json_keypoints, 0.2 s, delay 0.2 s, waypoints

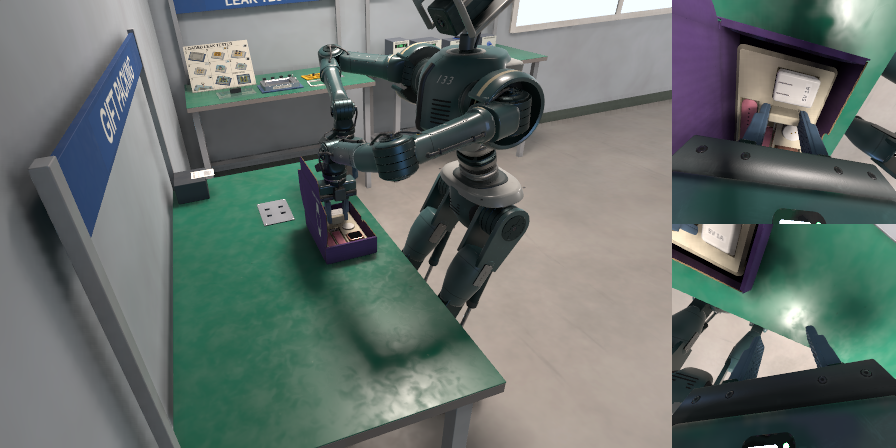R 322 -173 114, 0 0 -100, 64 -77 0, 60. L 409 -10 57, 0 0 -100, -100 0 0, 38. Base. Camera 717 1051 718, -23 -82 -53, -95 31 -6
{"right": {"points": [322.3, -172.8, 233.9, 297.0, -142.8, 113.7, 347.9, -203.9, 114.0]}, "left": {"points": [408.0, -9.8, 176.9, 379.3, -9.8, 56.8, 437.7, -9.9, 57.1]}, "base": [0.0, 0.0, 0.000]}

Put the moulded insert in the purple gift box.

{"right": {"points": [322.3, -172.2, 233.8, 297.0, -142.8, 113.5, 347.9, -203.9, 114.2]}, "left": {"points": [407.7, -9.4, 157.0, 372.5, -10.2, 36.8, 444.0, -9.3, 37.2]}}
